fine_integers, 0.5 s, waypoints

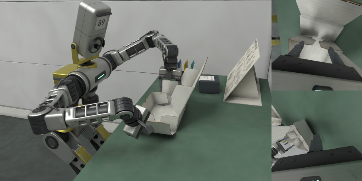R 446 -292 88, 15 63 -76, -25 -72 -64, 0. L 441 119 94, -3 0 -100, 100 2 -3, 83. Base. Camera 750 -1189 661, -33 86 -39, 94 34 -4
44620,-29239,8832,-24134,3758,-766,0,44057,11912,9380,-21829,-22296,358,8290,0,0,0

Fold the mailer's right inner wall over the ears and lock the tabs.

44474,-25022,5646,-22382,4681,-680,8,44373,11911,8375,-21884,-22349,254,8393,10,6,1
